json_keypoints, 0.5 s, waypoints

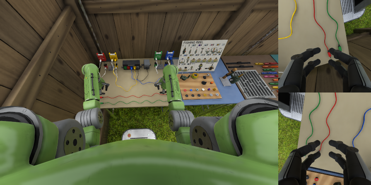R 474 -213 95, 0 1 -100, 95 32 1, 22, tips 19 -19 146, 18 19 146, -18 19 147, -18 -20 147. L 475 290 110, -4 2 -100, -94 33 5, 22, tips 18 19 146, 18 -19 146, -18 -19 147, -18 19 146. Base. Camera 95 -2 819, 45 -2 -90, -4 -100 0
{"right": {"points": [474.0, -214.1, 215.0, 454.7, -219.3, 94.8, 494.3, -206.0, 95.2], "thumb": [18.8, -18.7, 146.4], "index": [18.4, 19.1, 146.4], "middle": [-18.4, 19.1, 146.5], "ring": [-18.4, -19.6, 146.6]}, "left": {"points": [479.7, 287.1, 230.3, 454.9, 296.9, 111.4, 494.1, 283.0, 109.4], "thumb": [18.2, 19.0, 146.4], "index": [18.4, -18.6, 146.3], "middle": [-18.4, -19.0, 146.7], "ring": [-18.4, 18.9, 146.4]}, "base": [0.0, 0.0, 0.000]}

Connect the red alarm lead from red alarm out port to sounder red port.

{"right": {"points": [466.1, -275.4, 170.8, 445.4, -273.8, 50.8, 487.2, -275.7, 50.8], "thumb": [18.8, -18.8, 146.3], "index": [18.4, 19.2, 146.3], "middle": [-18.4, 19.6, 146.2], "ring": [-18.4, -19.3, 146.5]}, "left": {"points": [461.5, 318.6, 169.5, 442.6, 319.0, 49.2, 484.1, 319.0, 49.8], "thumb": [18.2, 18.3, 146.4], "index": [18.4, -18.6, 146.5], "middle": [-18.4, -19.3, 146.8], "ring": [-18.4, 19.5, 146.5]}, "base": [-0.1, 0.0, 0.000]}
